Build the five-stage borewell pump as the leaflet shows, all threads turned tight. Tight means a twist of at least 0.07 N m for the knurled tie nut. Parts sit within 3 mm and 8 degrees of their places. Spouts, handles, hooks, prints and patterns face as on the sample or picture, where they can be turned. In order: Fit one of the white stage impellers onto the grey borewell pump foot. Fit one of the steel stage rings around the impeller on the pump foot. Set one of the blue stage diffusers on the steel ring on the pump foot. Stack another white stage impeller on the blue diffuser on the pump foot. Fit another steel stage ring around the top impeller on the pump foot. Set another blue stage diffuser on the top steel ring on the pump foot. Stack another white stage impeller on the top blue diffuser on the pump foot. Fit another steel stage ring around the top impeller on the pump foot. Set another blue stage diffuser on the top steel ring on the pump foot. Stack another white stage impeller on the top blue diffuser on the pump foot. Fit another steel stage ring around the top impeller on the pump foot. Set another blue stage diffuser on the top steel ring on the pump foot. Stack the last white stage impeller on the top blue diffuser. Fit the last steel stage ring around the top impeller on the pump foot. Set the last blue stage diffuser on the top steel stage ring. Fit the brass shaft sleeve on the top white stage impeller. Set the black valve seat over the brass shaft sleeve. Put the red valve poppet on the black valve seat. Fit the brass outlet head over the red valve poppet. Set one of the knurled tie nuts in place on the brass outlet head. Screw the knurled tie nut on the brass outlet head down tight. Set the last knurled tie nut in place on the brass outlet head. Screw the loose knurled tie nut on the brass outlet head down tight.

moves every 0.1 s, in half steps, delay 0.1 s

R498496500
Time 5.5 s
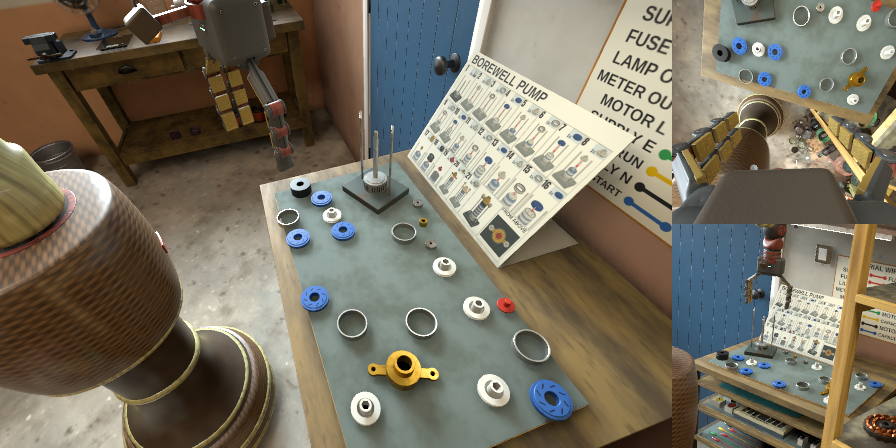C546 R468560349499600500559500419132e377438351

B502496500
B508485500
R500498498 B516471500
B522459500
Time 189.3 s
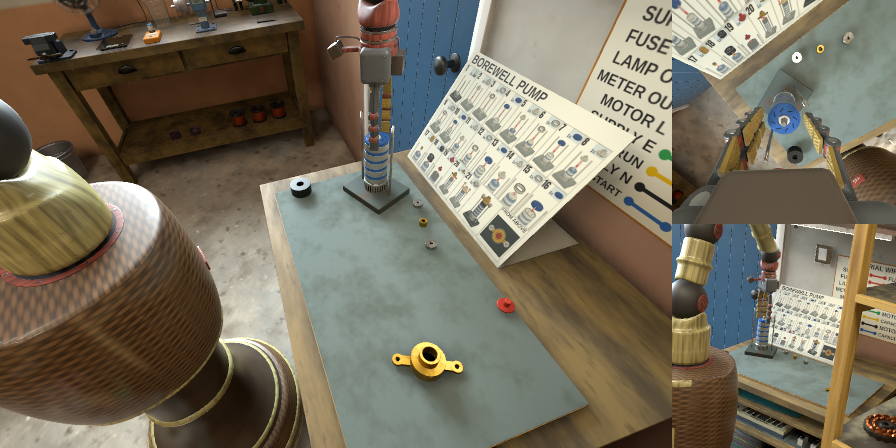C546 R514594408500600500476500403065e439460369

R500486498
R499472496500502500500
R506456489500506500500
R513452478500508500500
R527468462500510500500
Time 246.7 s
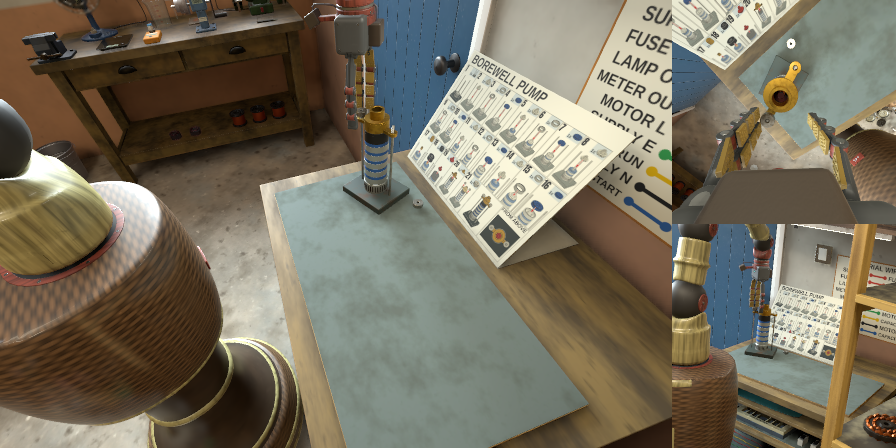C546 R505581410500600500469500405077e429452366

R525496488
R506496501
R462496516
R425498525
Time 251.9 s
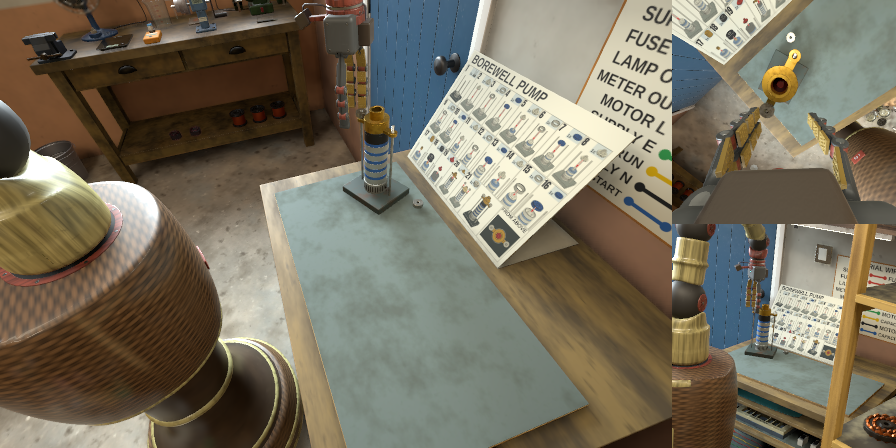C546 R502581411501600500469500405077e426451366

R538502480
R540502482
R531502491
R510502503
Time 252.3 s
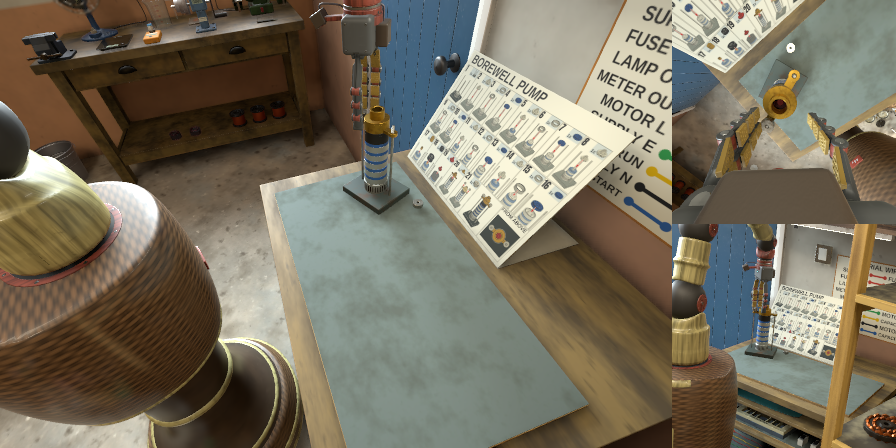C546 R508581409499600501469500405077e431454366

R464502515
R425500523
R431498512
R469494496
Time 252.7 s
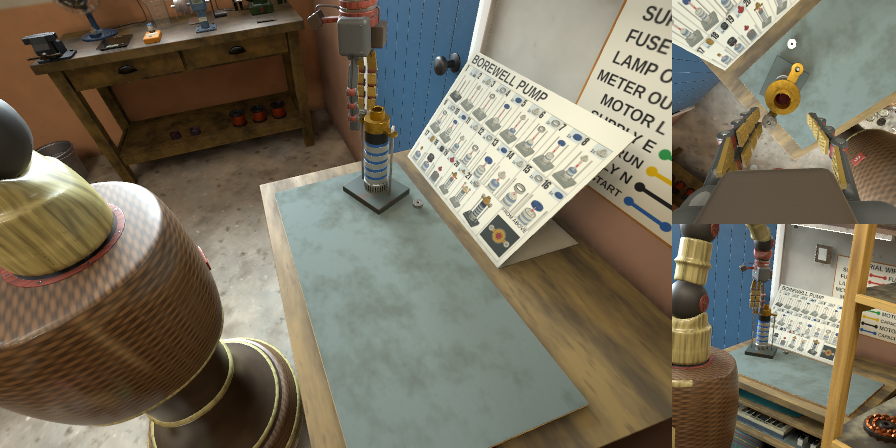C546 R503582411500600500469500405076e427452367

R508498485
R527498480
R539500478
R543502480
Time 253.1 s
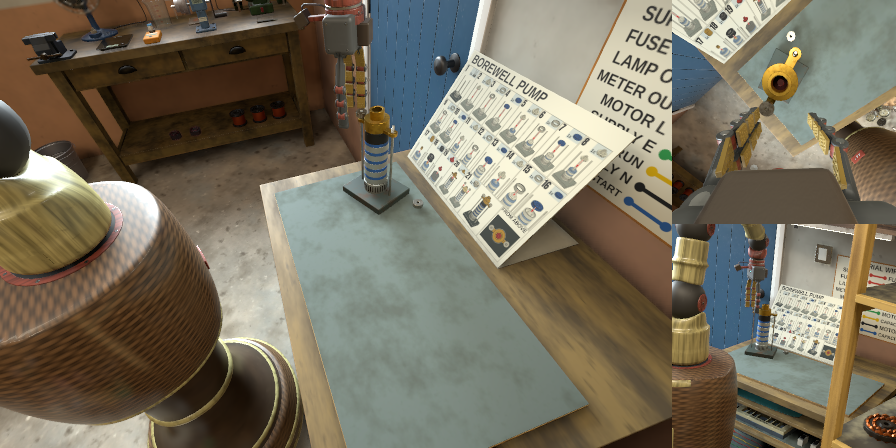C546 R501581411500600500469500405077e426451366

R542502482
R538502484
R527502494
R510502503
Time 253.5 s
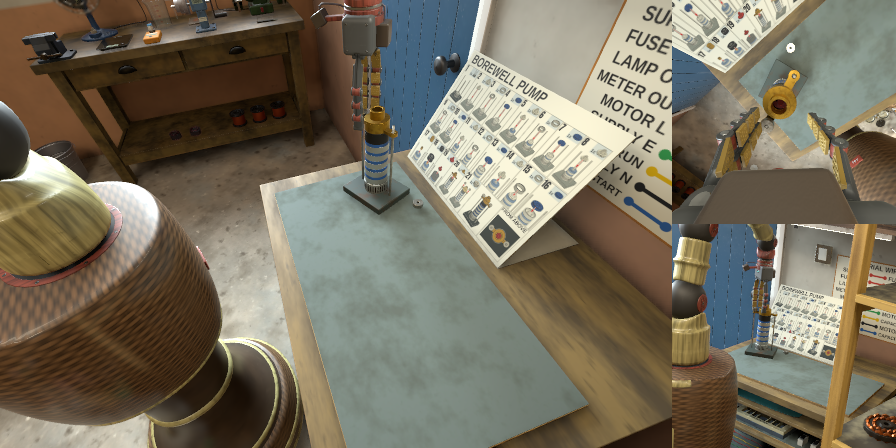C546 R508581409499600501469500405077e431454366

R466502515
R427500523
R429500512
R465500497
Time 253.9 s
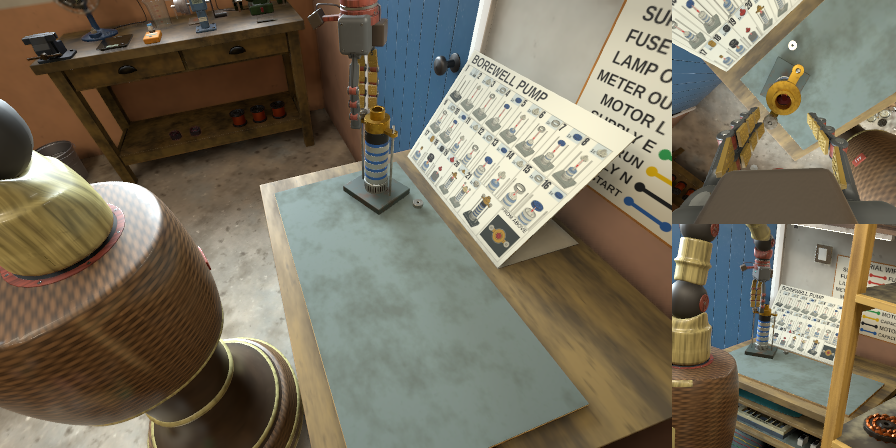C546 R504581412500600500468500405076e427452366

R508498487
R529498480
R539498476
R537496478
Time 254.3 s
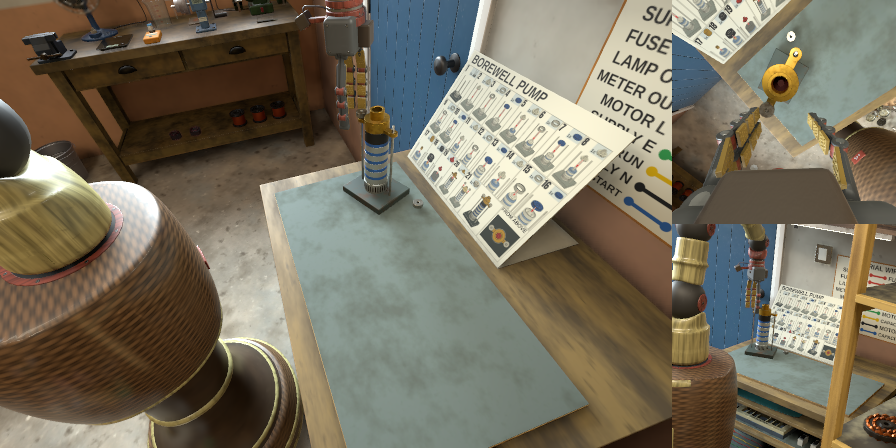C546 R501582411500600500469500405077e427452366

R537496478
R540498480
R531500487
R512498498
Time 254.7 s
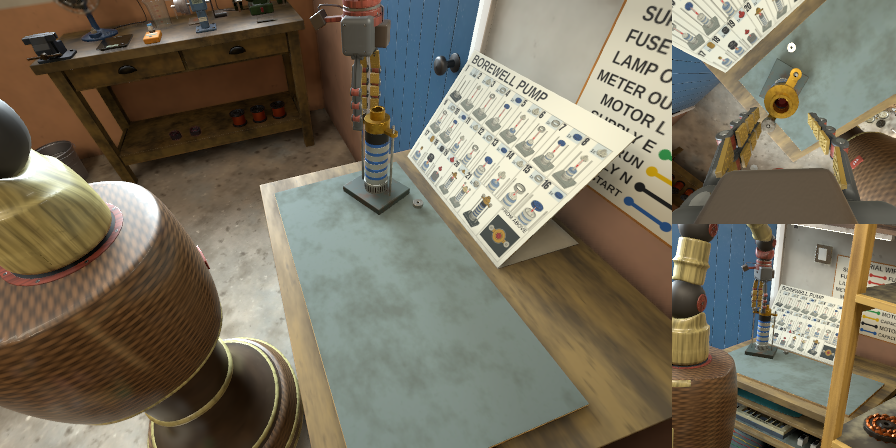C546 R508582409500600500469500405077e431454366

R464498513
R423496525
R432496516
R471496498
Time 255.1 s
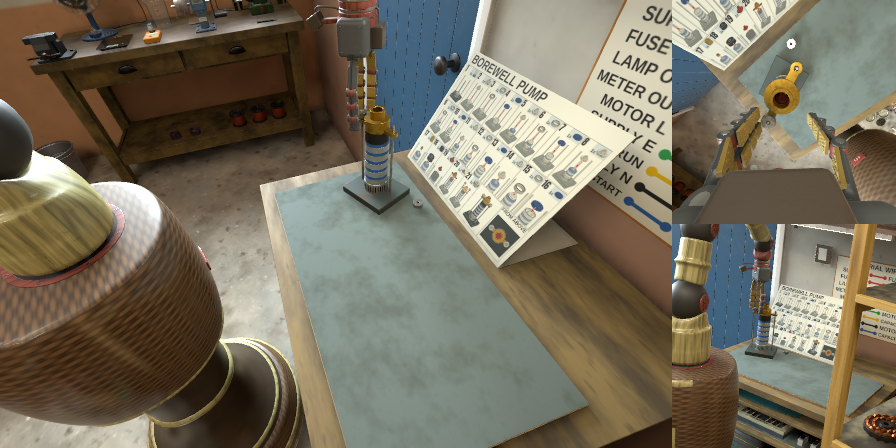C546 R505582410499600500469500405076e427452366

R510498484
R529498480
R541500478
R543500478
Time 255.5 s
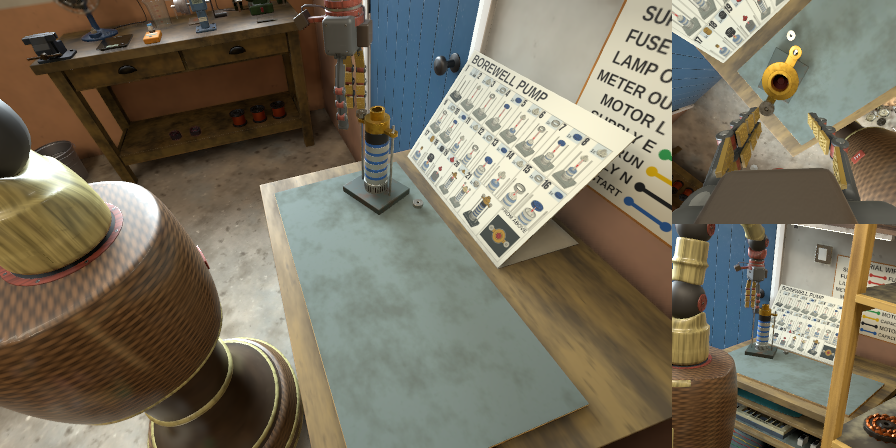C546 R501582412500600500469500405077e426452366

R539498478
R538498480
R527498492
R513498504
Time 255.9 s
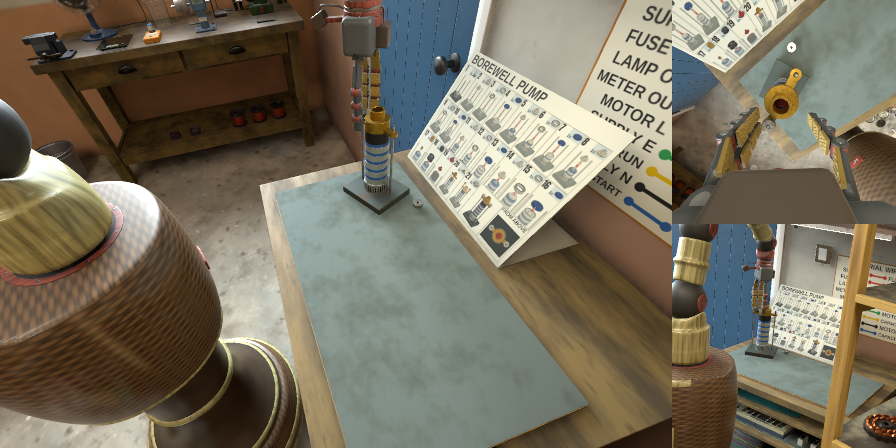C546 R508582409499600501469500405077e431454366

R492498515
R479496519
R481496511
hold
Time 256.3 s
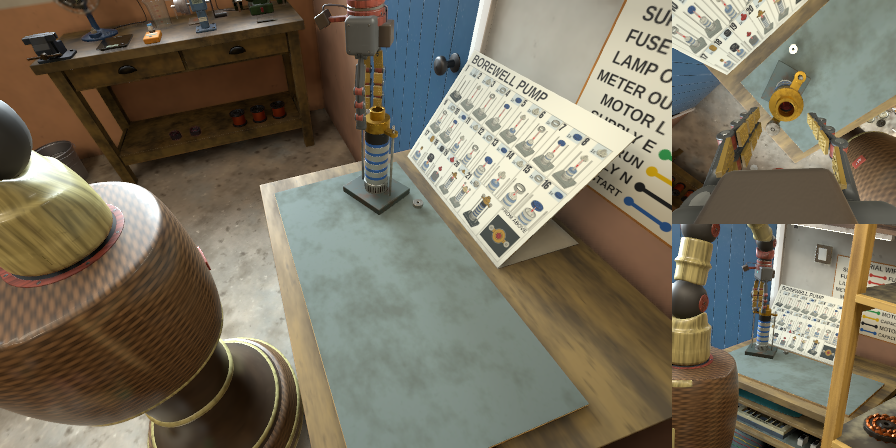C546 R508582411500600500469500405076e431454367

R500498498
hold
hold
hold
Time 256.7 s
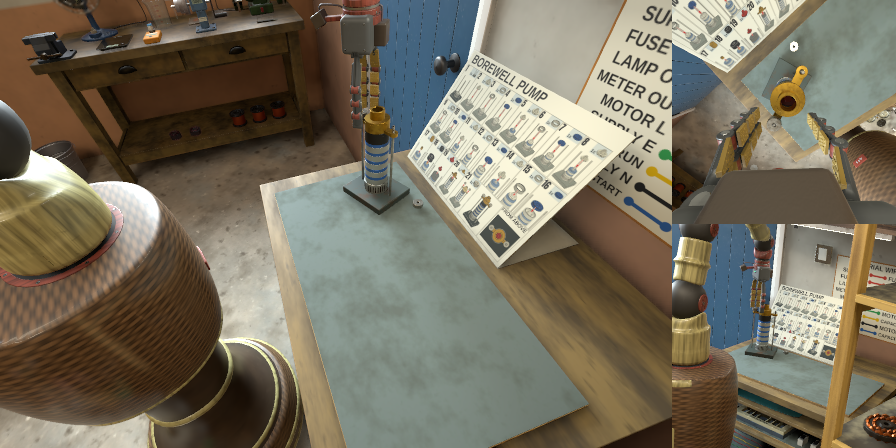C546 R507582412500600500469500405076e431454368

R491496507502500500460
R486496516502500500460
R488496518500500500460
R498496514
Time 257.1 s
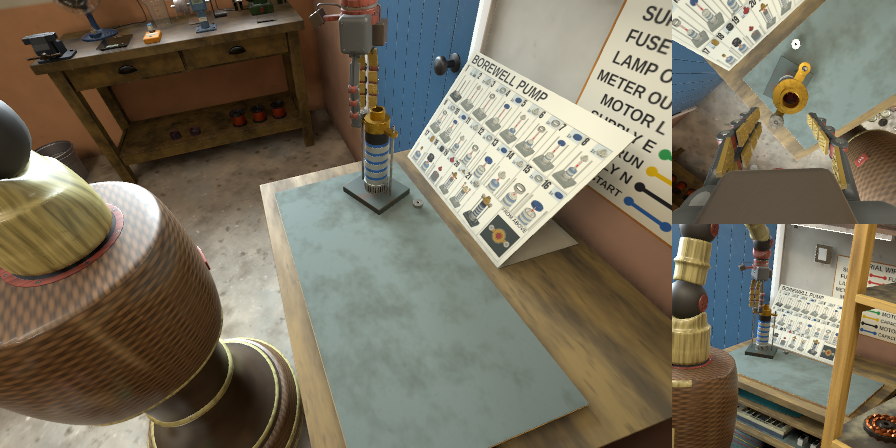C546 R506582413500600500468500405076e430454368

R503498510500500500460
R505498503500500500460
R502496500500500500460
R500496498502500500466
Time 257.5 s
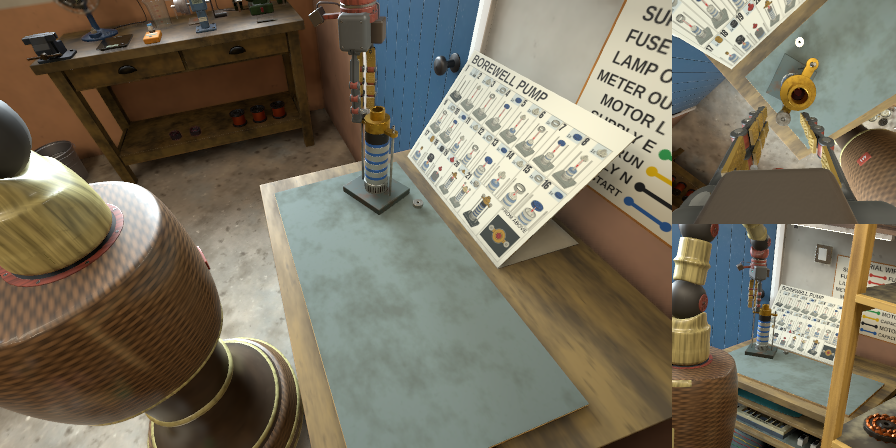C546 R506582417500600500469500405049e431455370

hold
hold
hold
hold
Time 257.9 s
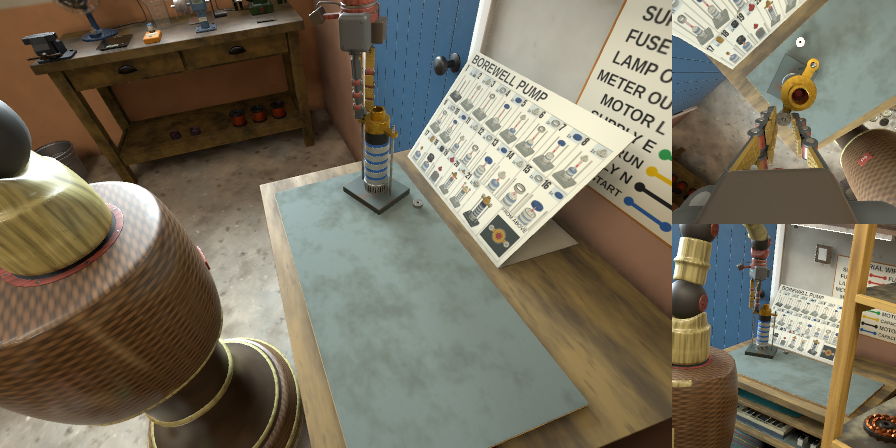C546 R506582417500600500469500405023e431455369

R500496498500514500500
R500496498500528500504
R498496498500536500500
R498496498500538500500
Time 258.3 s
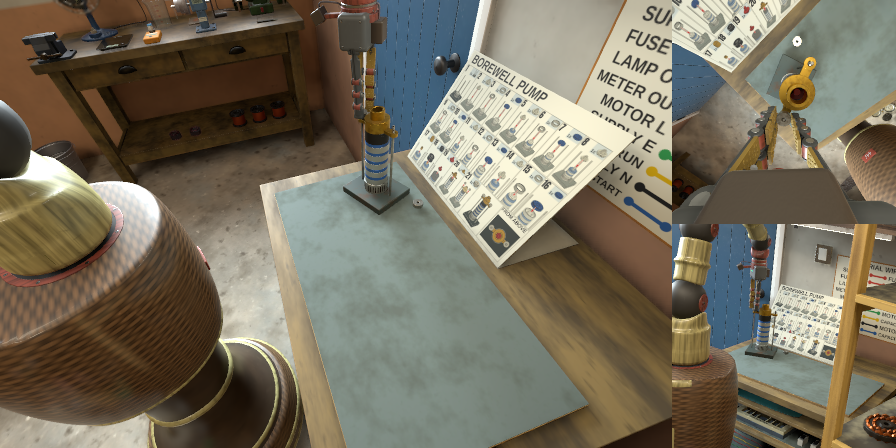C546 R506582417500600500461500408022e431455370

R498496498500526500500
hold
hold
hold
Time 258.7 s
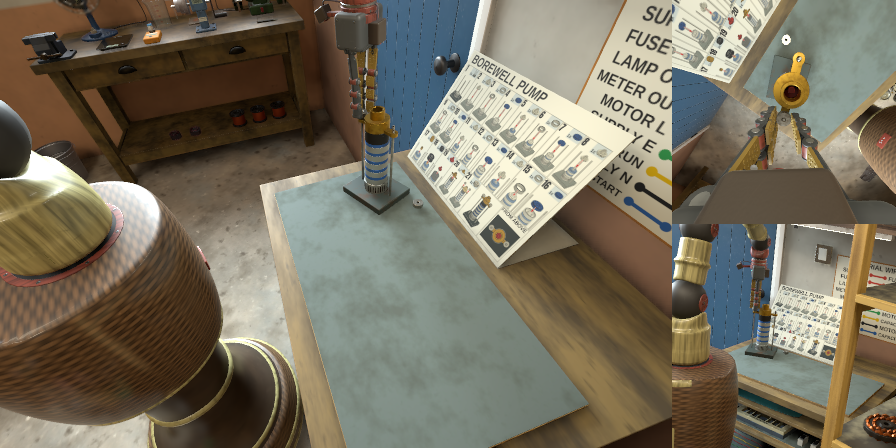C546 R506582417500600500446500416022e431455370

hold
R498496498502504500513
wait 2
R500496498500502500500
hold
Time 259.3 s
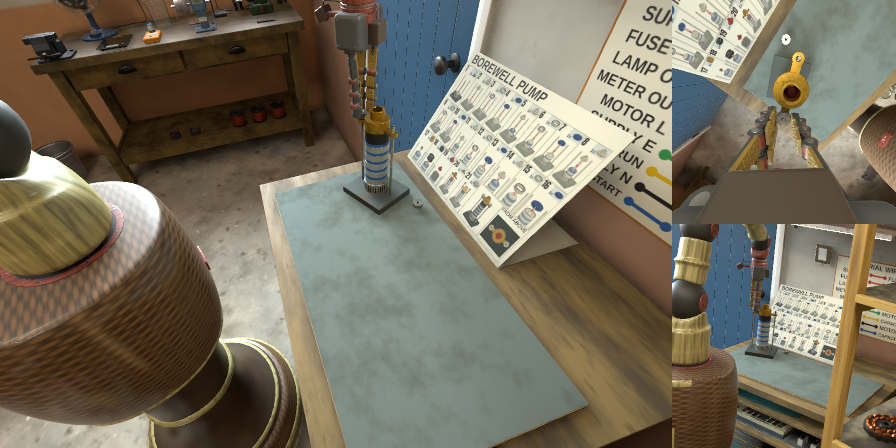C546 R506582417500600500446500416023e431455370

hold
hold
hold
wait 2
R497482496500502500500
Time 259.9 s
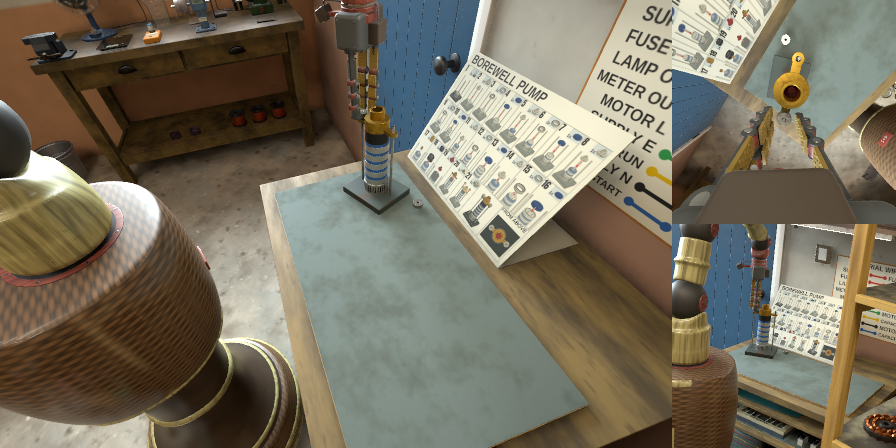C546 R506582417500600500445500416035e431455370

R499466496500504500500
R510446488500510500500
R525438476500516500500
R549446459500520500500
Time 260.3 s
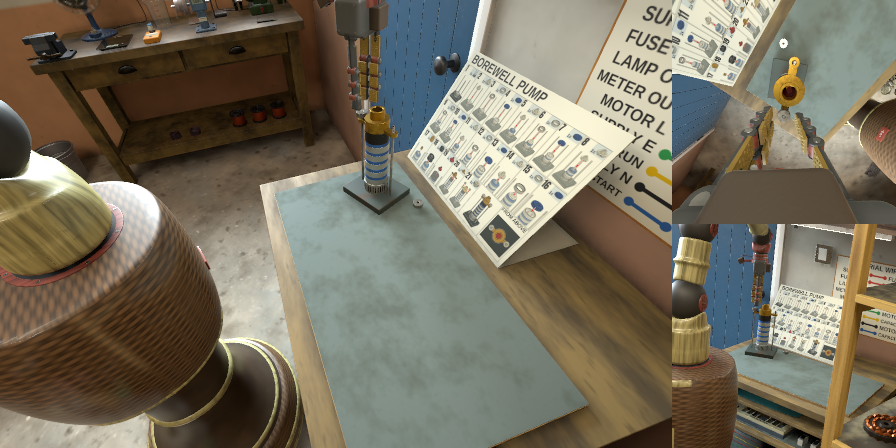C546 R507576416500600500442500418035e429453368

R569468443500524500500
R579502434500528500500
R581528434500532500500
R574554439500532500500
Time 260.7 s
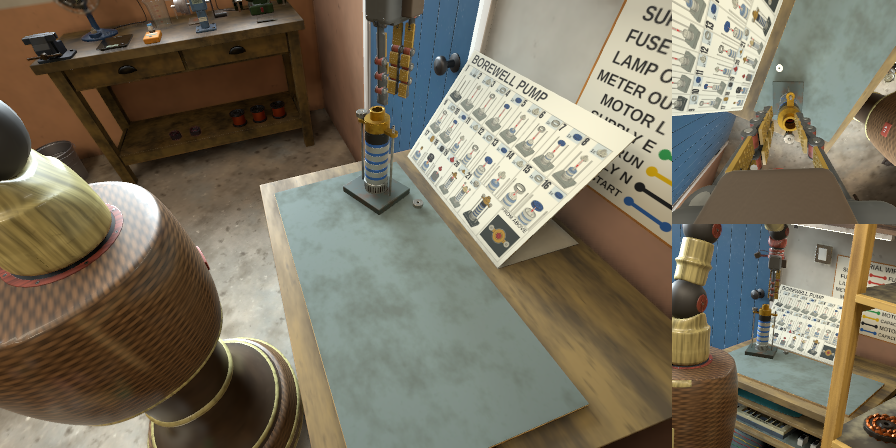C546 R522571404500600500427500432035e434454364

R565570446500530500500
R549588459500528498500
R534598471500528498500
R518608483500522498500
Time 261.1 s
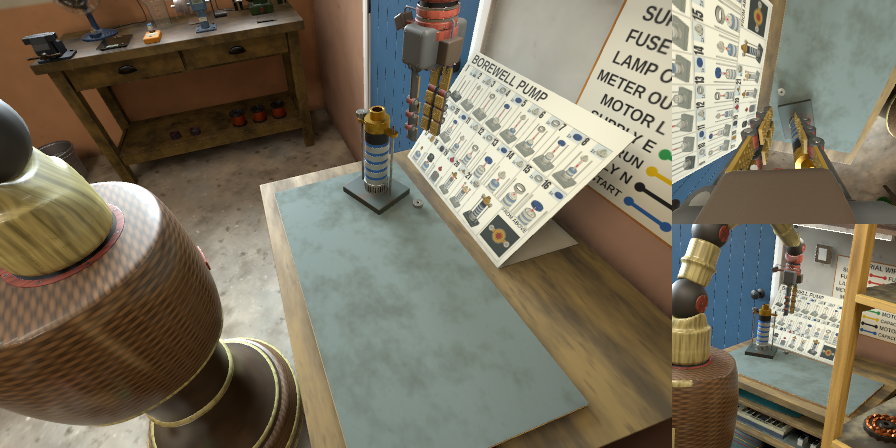C546 R535584395499600500415499447035e448463363

R507610493499514496500
R498608498
R496598501
R496582503
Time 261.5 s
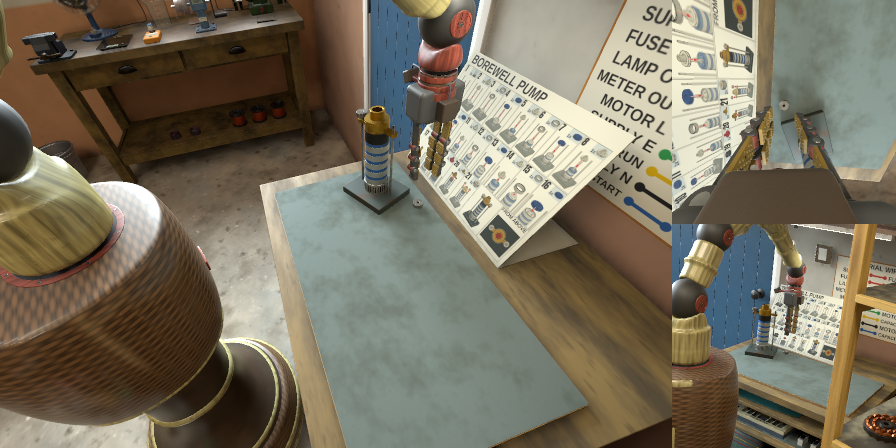C546 R538610392500600500410500457035e457474364

R496564503
R496544501
R496528499500500500500
R496510501
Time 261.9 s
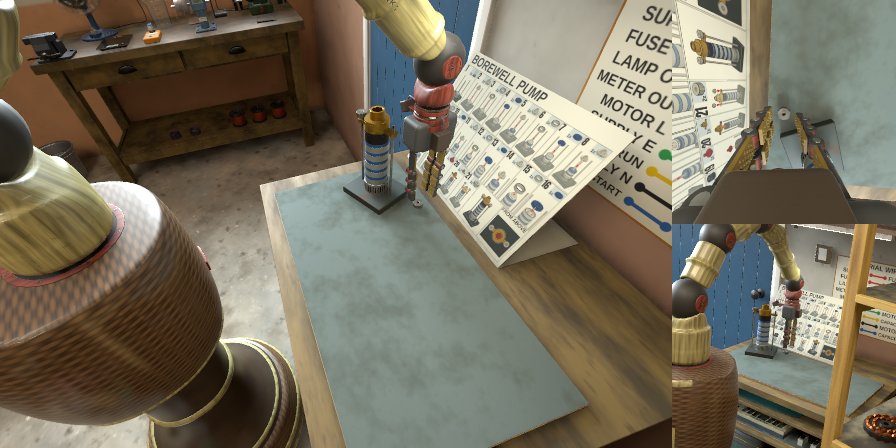C546 R537622392500600500410500457035e462482366

hold
hold
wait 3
R498496502
hold
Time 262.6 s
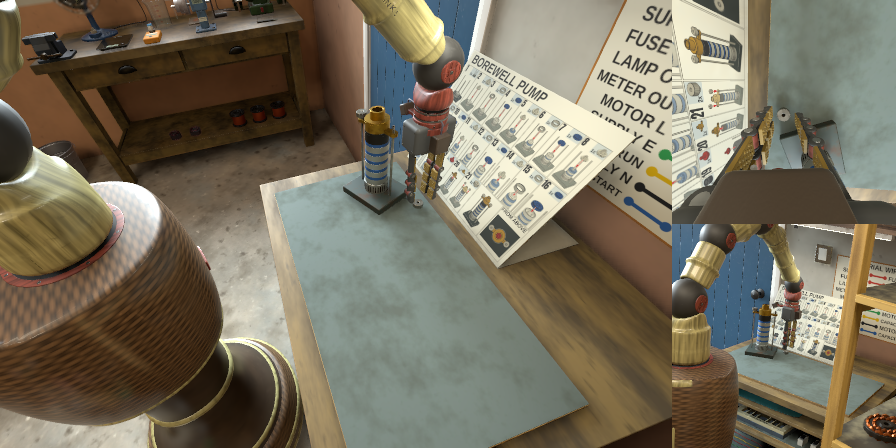C546 R537624392500600500410500457035e462483366

hold
hold
R498510498
R498524498
R498530500
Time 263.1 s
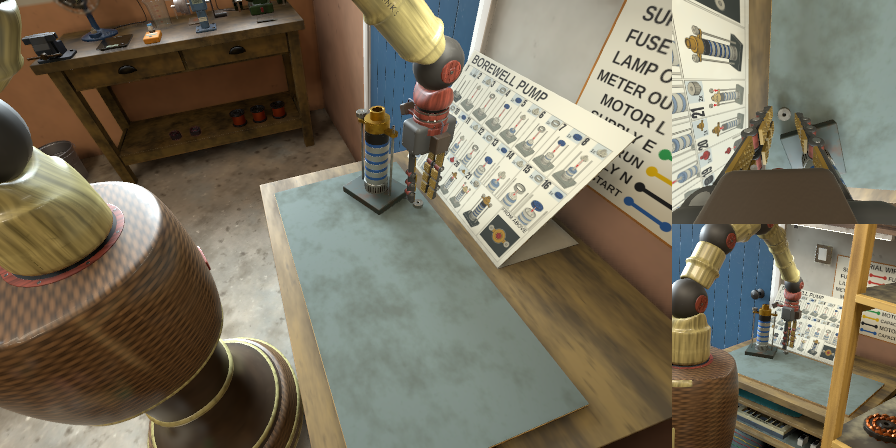C546 R537624393500600500410500457035e463484367

R498522500
R498510500
Re511504504
hold
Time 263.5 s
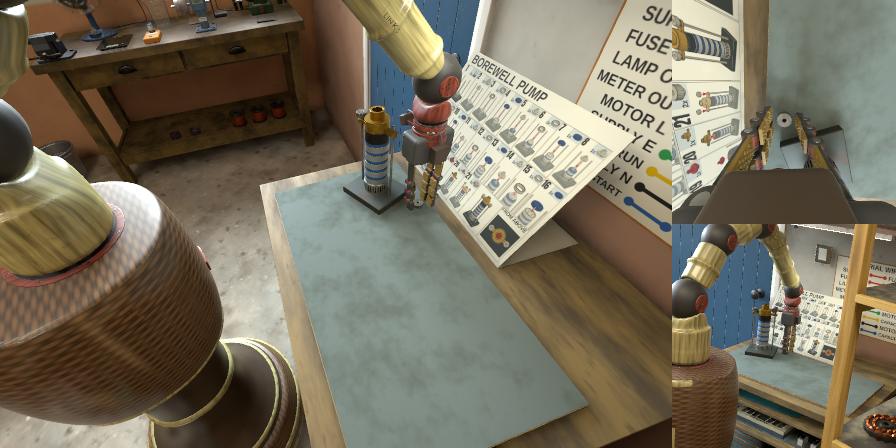C546 R537630393500600500410500457035e465487367

hold
R496496501500500500482
hold
hold
hold
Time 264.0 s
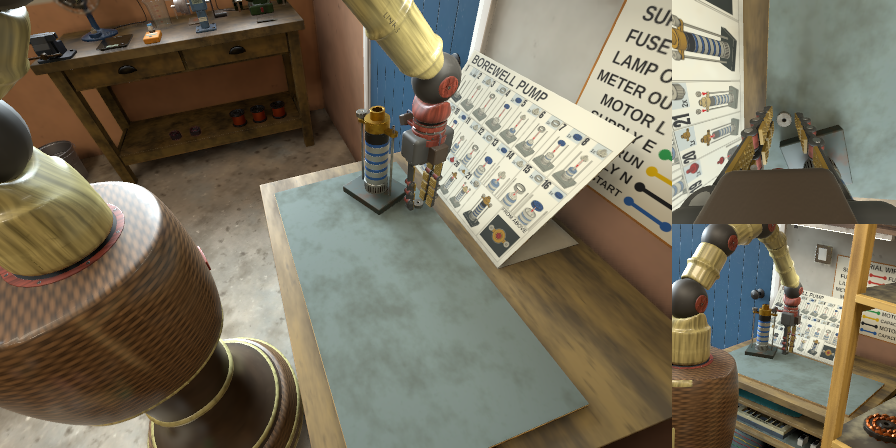C546 R537630393500600500410500457035e465487367

hold
hold
hold
hold
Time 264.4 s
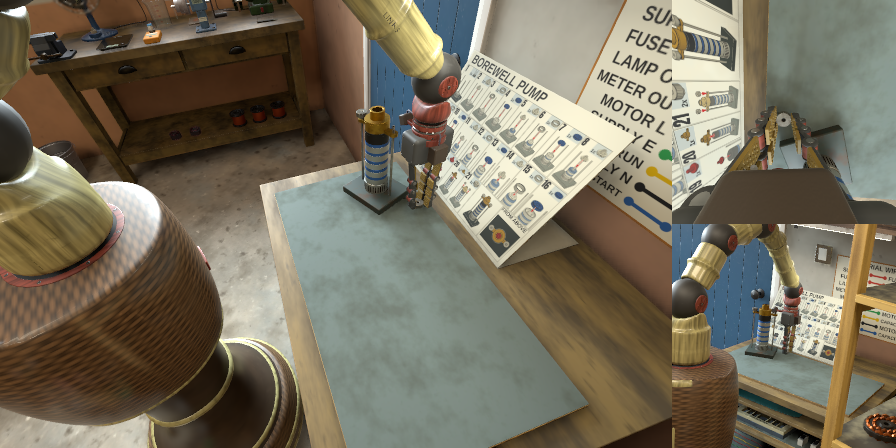C546 R537630393500600500410500457022e465487367

R498494498
R498482498
R498464500
R496436501
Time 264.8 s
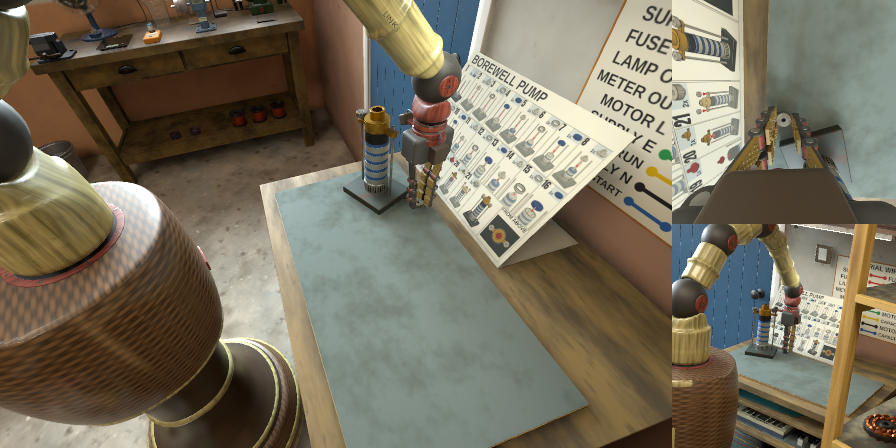C546 R537629393500600500410500457022e465486367

R496412501
R494390501500496500500
R488382502500494500500
R483380507500492500500
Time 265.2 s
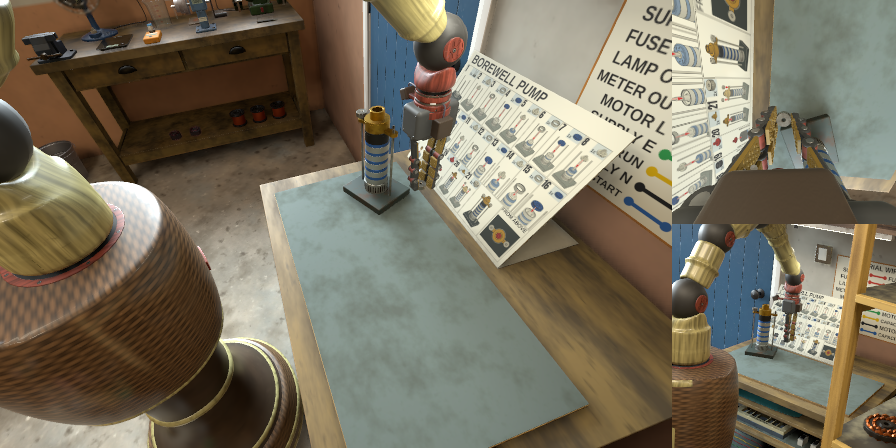C546 R537613393500600500410500456022e458476365

R475382510498490502500
R468386513498490502500
R462392516500492502500
R456408517500492502500
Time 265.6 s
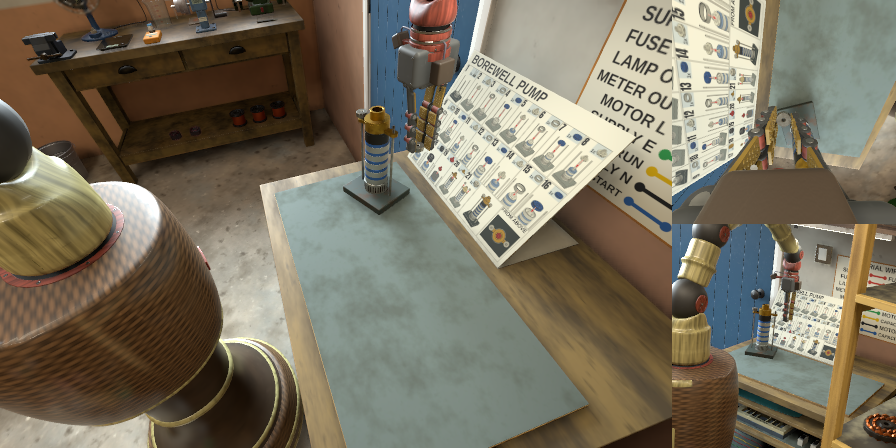C546 R533588395501600500413500451022e447463363

R456426519
R458460518498496500500
R466488515500496500500
R479510507
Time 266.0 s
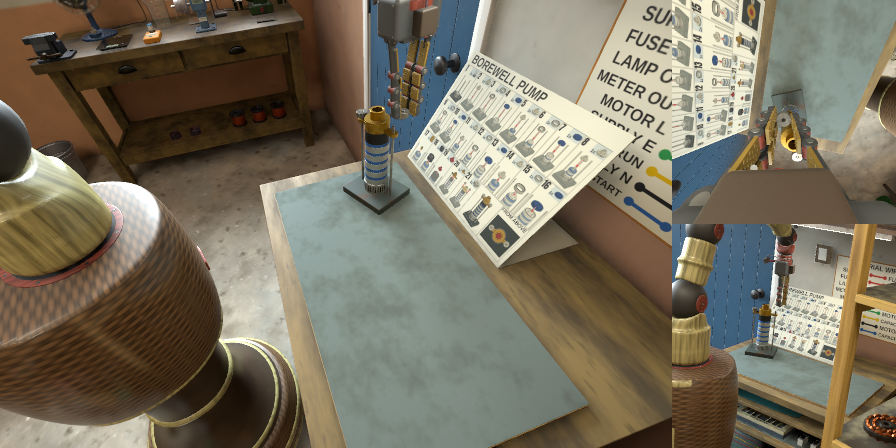C546 R524573398501600500415500447022e437455362

R492516501
R498510498
R498502498
R498496498500500500500
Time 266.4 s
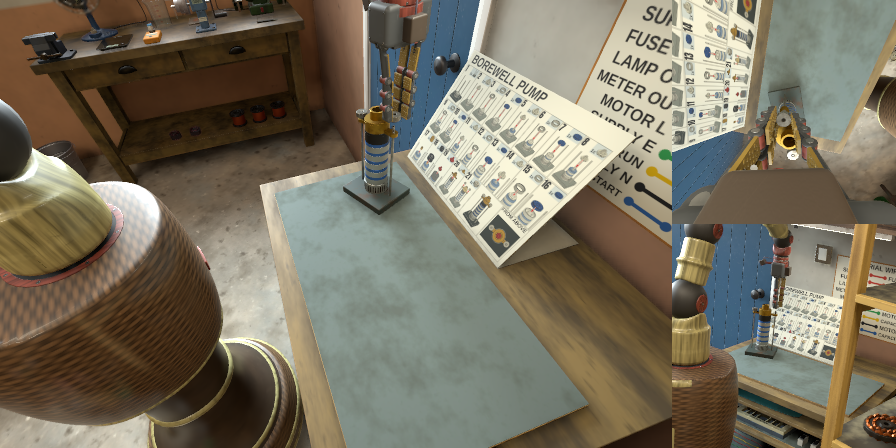C546 R522577400500600500416500446022e437455363

hold
R498496498
hold
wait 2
R497506496
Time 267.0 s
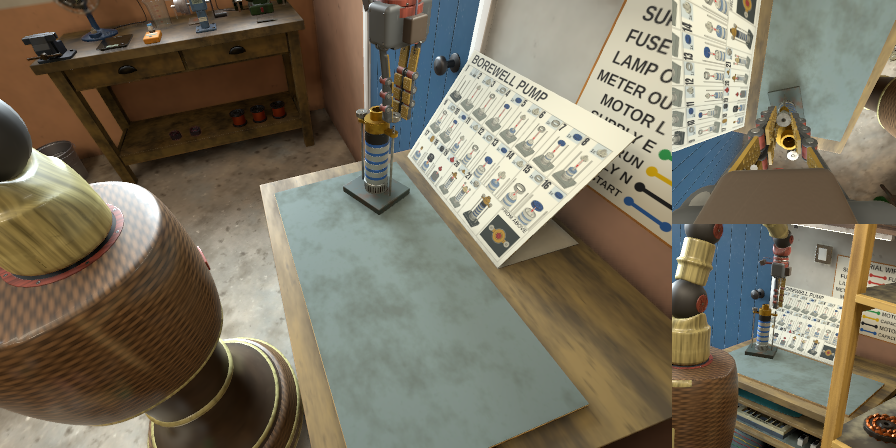C546 R522576399500600500416500446022e437455362

R495514495500498500500
R495520495
R498518498500502500500
R497514496500514500500
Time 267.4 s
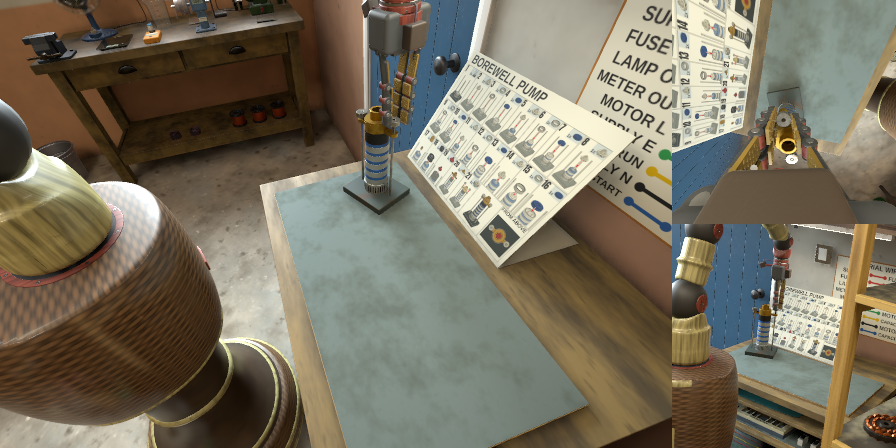C546 R521579399500600500416500445022e437456363

R497504496500526500500
R497496496500534500500
R497496496500538500500
R497496496500538500500
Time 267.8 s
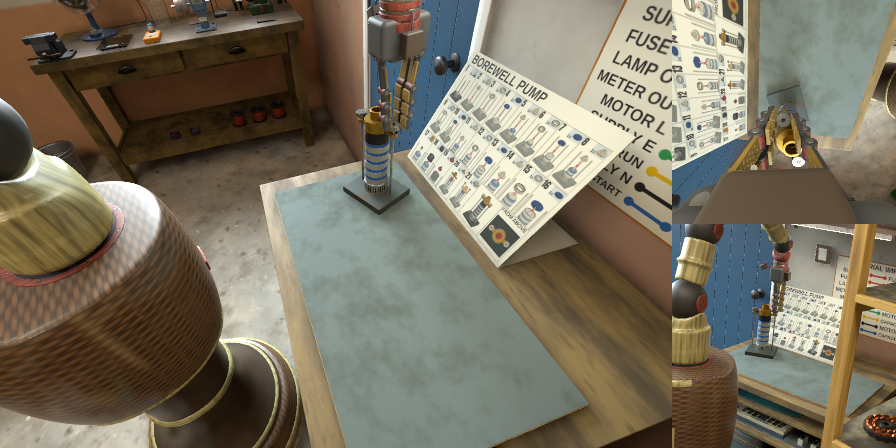C546 R521581399500600500409500460022e438456363

R497496496500536500500
R497496496500522500500
R497496496500508500500
R497496496500502500500
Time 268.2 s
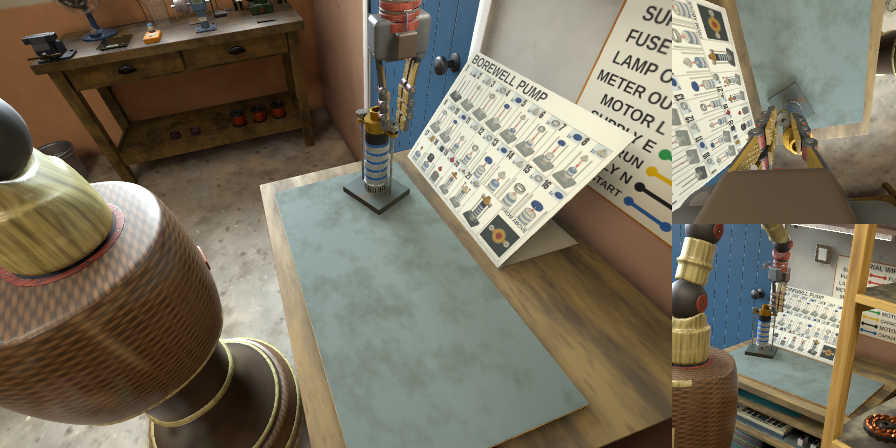C546 R521581399500600500402500482022e438456363

hold
R497496496500500500540
R497496496500500500540
R497496496500500500540
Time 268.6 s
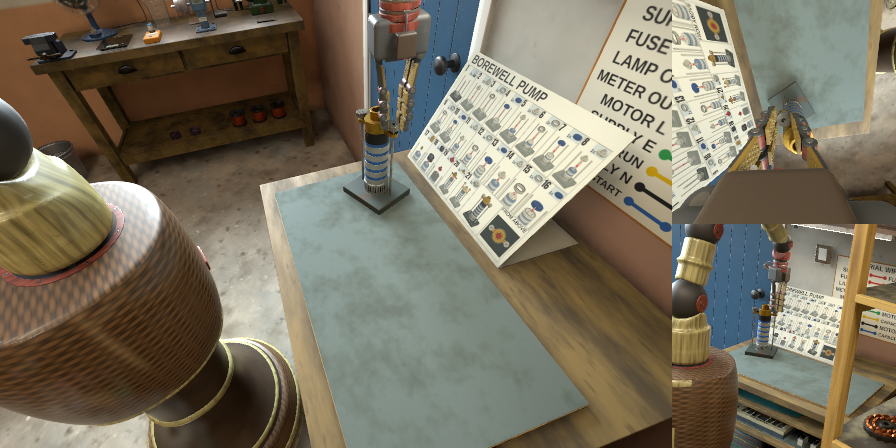C546 R521581399500600500401500483022e438456363

R499496496500500500540
R500496498500500500540
R500496500500500500540
R498498500500500500533
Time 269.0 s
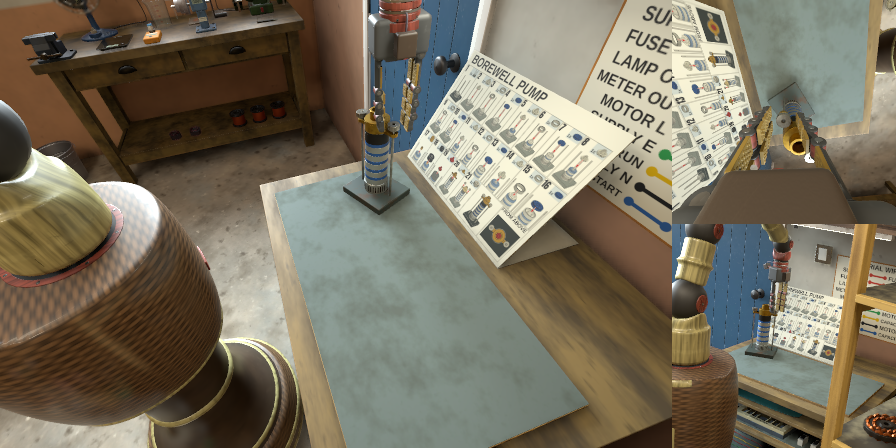C546 R521581399500600500401500483043e438456363

hold
hold
hold
R496496499
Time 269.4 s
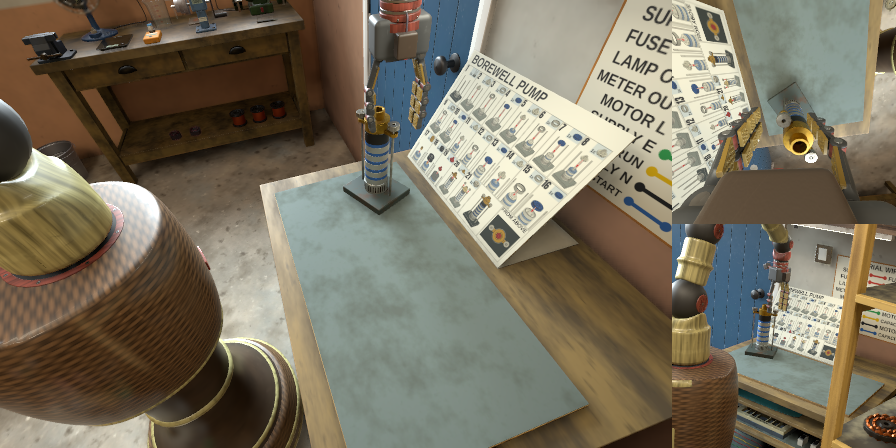C546 R521581399500600500401500483077e438456363

R489494494
R478494491
R473496496
R475496508
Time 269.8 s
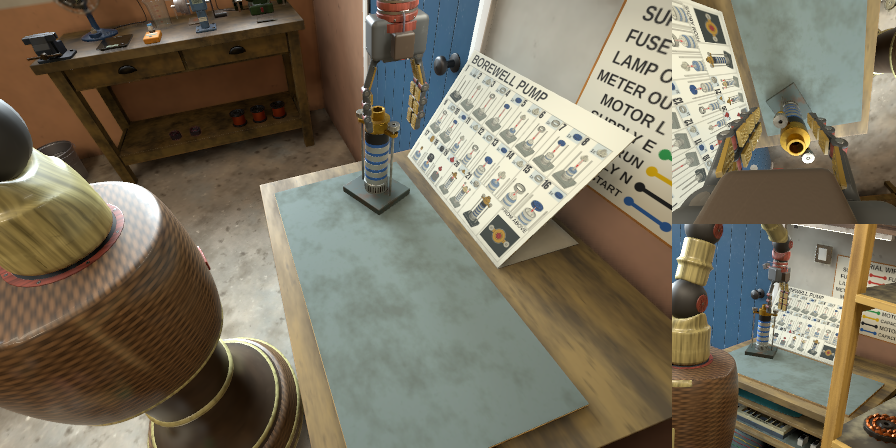C546 R520581398500600500401500483076e437455362

R479496523
R483496533
R489498524
R495496509
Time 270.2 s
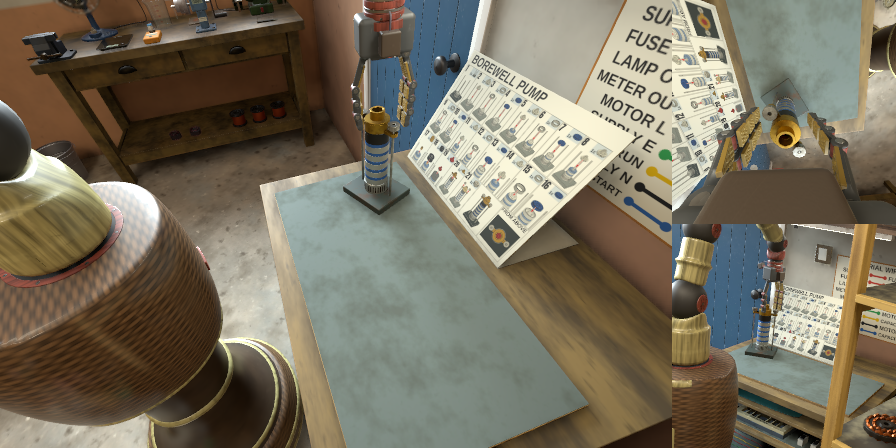C546 R515581402500600500401500483076e434454364

R498496498
hold
hold
hold
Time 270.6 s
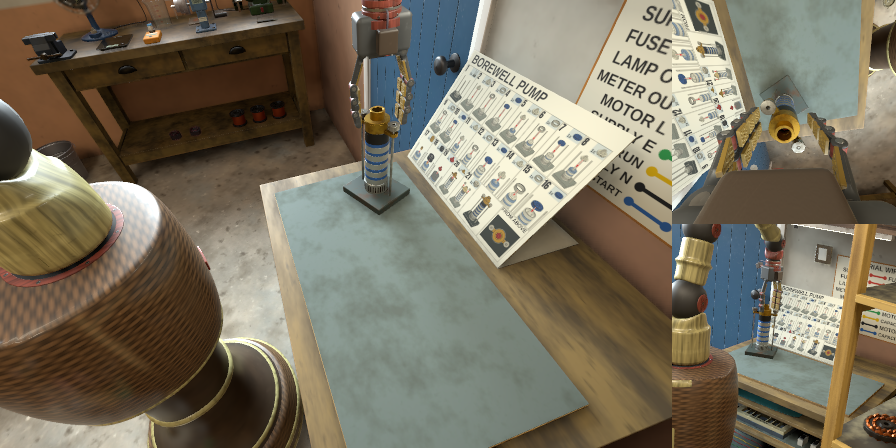C546 R515581403500600500401500483076e434454364

hold
R500498498
hold
R499496496
hold
R498496498
